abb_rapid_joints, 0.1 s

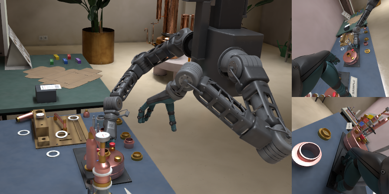R joints 36 53 -72 102 68 -34 -44, 452 -154 -2, 22 -4 -97, 17 99 0, 22, tips 16 20 107, 17 72 107, 6 43 69, -10 40 61. L joints 4 57 16 131 89 -91 -18, 390 300 332, 0 0 -100, -58 82 0, 96, tips 15 12 123, 21 -106 124, 4 -106 125, -13 -107 122. Torso joints 347. Base. Camera 839 1360 851, -33 -88 -35, -94 33 5
T_ROB_R: MoveAbsJ [36.1,52.8,-72.1,102.1,68.0,-34.1,-43.7], vmax, fine, tool0;
T_ROB_R: g_MoveTo 22.4;
T_ROB_R: Set_thumb [16.4,20.3,106.6];
T_ROB_R: Set_index [16.7,72.0,107.2];
T_ROB_R: Set_middle [6.2,43.4,69.4];
T_ROB_R: Set_ring [-9.9,40.2,61.0];
T_ROB_L: MoveAbsJ [4.2,57.4,16.3,131.0,88.7,-90.6,-17.7], vmax, fine, tool0;
T_ROB_L: g_MoveTo 96.0;
T_ROB_L: Set_thumb [15.1,12.0,123.1];
T_ROB_L: Set_index [21.1,-105.7,124.2];
T_ROB_L: Set_middle [4.0,-106.2,125.3];
T_ROB_L: Set_ring [-12.5,-106.9,121.5];
Set_torso [347.4];
Set_base [0.0,0.0,0.0];

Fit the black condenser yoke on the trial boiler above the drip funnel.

T_ROB_R: MoveAbsJ [35.5,53.2,-72.1,103.2,66.7,-33.9,-42.6], vmax, fine, tool0;
T_ROB_R: g_MoveTo 7.6;
T_ROB_R: Set_thumb [17.1,26.9,105.2];
T_ROB_R: Set_index [17.6,65.6,105.2];
T_ROB_R: Set_middle [6.3,43.4,67.0];
T_ROB_R: Set_ring [-9.9,40.1,59.4];
